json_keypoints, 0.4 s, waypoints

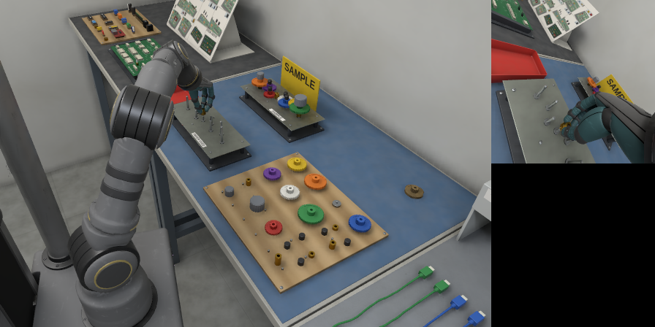R 316 441 75, 0 0 -100, 78 63 0, 5, tips 12 31 105, 20 49 105, 5 48 105. Base. Camera 179 -505 669, 20 74 -64, 97 -25 1
{"arm": {"points": [315.5, 441.5, 195.1, 305.7, 433.2, 75.2, 325.3, 449.0, 75.1], "thumb": [12.4, 30.8, 104.9], "index": [20.0, 48.8, 105.4], "middle": [5.2, 48.4, 105.2]}, "base": [0.0, 0.0, 0.000]}

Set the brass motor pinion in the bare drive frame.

{"arm": {"points": [315.8, 441.3, 192.1, 308.1, 434.5, 72.1, 323.7, 447.1, 72.1], "thumb": [13.4, 39.0, 102.4], "index": [19.7, 44.2, 104.3], "middle": [5.1, 44.6, 103.4]}, "base": [0.0, -0.2, 0.000]}
